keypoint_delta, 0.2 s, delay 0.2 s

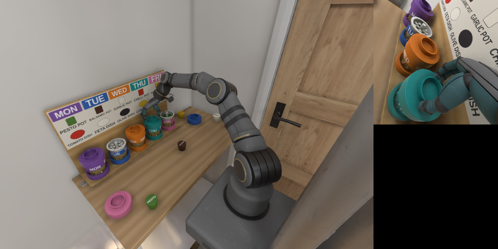R -187 478 735, 0 100 0, -96 0 -27, 49, tips 13 8 104, 18 69 105, 3 70 105. Base. Camera 1486, -1 58 82, 100 2 0

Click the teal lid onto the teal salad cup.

R512472508521500503478501498t500491500i500513500m501511500 B500500500
